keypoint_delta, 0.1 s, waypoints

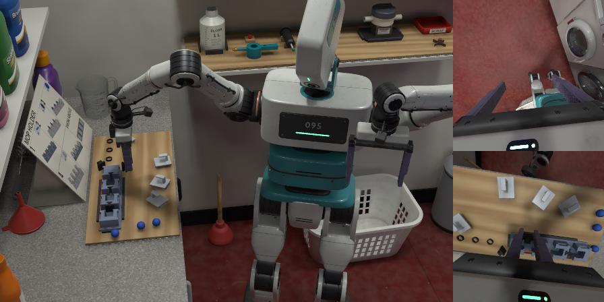R -340 1222 1528, 0 100 0, 12 0 -99, 27. L 394 1030 1220, 0 100 0, -98 0 19, 128. Base. Camera 1312, -1 61 79, 100 1 0

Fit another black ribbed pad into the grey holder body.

R473490493515500471484500529 L500500500 B500500500
